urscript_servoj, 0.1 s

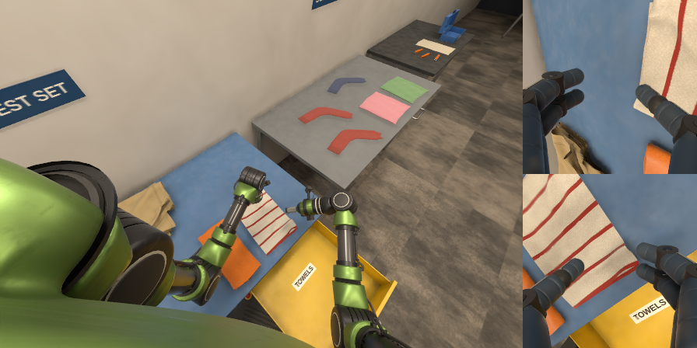R joints -12 4 97 57 -94 80, 482 7 926, 16 35 -92, 43 -86 -26, 51, tips 0 -35 146, 12 34 146, -12 34 147. L joints -6 -1 107 0 -103 57, 512 251 924, 43 49 -76, -46 -60 -65, 51, tips 0 35 146, 12 -34 147, -12 -34 147. Torso joints 718. Base. Head 20 55. Camera 101 25 1713, 54 20 -82, 34 -94 0
servoj([-0.2176, 0.0613, 1.6954, 1.0015, -1.6436, 1.3892]) # right
rq_move(151) # right
set_thumb([0.000, -0.035, 0.146]) # right
set_index([0.012, 0.034, 0.146]) # right
set_middle([-0.012, 0.034, 0.147]) # right
servoj([-0.1024, -0.0243, 1.8675, 0.0046, -1.8062, 0.9952]) # left
rq_move(151) # left
set_thumb([0.000, 0.035, 0.146]) # left
set_index([0.012, -0.034, 0.147]) # left
set_middle([-0.012, -0.034, 0.147]) # left
set_torso([0.718])
set_base([0.000, 0.000, 0.0000])
set_head([0.3490, 0.9590])

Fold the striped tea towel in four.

servoj([-0.2564, 0.0779, 1.6924, 0.9403, -1.5811, 1.5184]) # right
set_thumb([0.000, -0.034, 0.146]) # right
set_index([0.012, 0.033, 0.147]) # right
set_middle([-0.012, 0.033, 0.147]) # right
servoj([-0.1013, -0.0885, 1.9215, -0.0499, -1.8108, 0.7789]) # left
rq_move(150) # left
set_thumb([0.000, 0.034, 0.146]) # left
set_index([0.012, -0.033, 0.147]) # left
set_middle([-0.012, -0.033, 0.147]) # left
set_base([0.000, 0.000, -0.0002])
